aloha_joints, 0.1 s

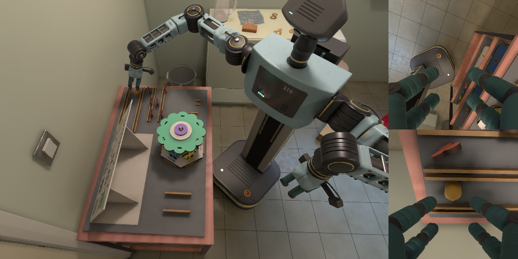R joints 77 102 -89 92 -97 65 128, 376 -630 91, 19 -18 -96, 70 71 0, 38, tips 19 -27 131, 19 27 131, -19 27 131, -19 -27 131. L joints 115 67 -85 121 -66 109 34, 359 248 307, 0 0 -100, 91 -41 0, 33, tips 19 25 131, 19 -25 131, -19 -25 131, -19 25 131. Torso joints 731. Base. Camera 717 186 936, -37 -39 -84, -72 69 0
[2.015, 1.177, -1.476, 2.120, -1.146, 1.900, 0.599, 0.30, 0.019, 0.025, 0.131, 0.019, -0.025, 0.131, -0.019, -0.025, 0.131, -0.019, 0.025, 0.131, 1.337, 1.774, -1.548, 1.608, -1.697, 1.141, 2.231, 0.34, 0.019, -0.027, 0.131, 0.019, 0.027, 0.131, -0.019, 0.027, 0.131, -0.019, -0.027, 0.131, 0.731, 0.000, 0.000, 0.000]

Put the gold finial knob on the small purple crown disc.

[2.015, 1.177, -1.476, 2.120, -1.146, 1.901, 0.600, 0.30, 0.019, 0.024, 0.131, 0.019, -0.025, 0.131, -0.019, -0.025, 0.131, -0.019, 0.024, 0.130, 1.327, 1.760, -1.557, 1.571, -1.700, 1.124, 2.246, 0.34, 0.019, -0.027, 0.132, 0.019, 0.027, 0.131, -0.019, 0.027, 0.132, -0.019, -0.028, 0.131, 0.731, 0.000, 0.000, 0.000]
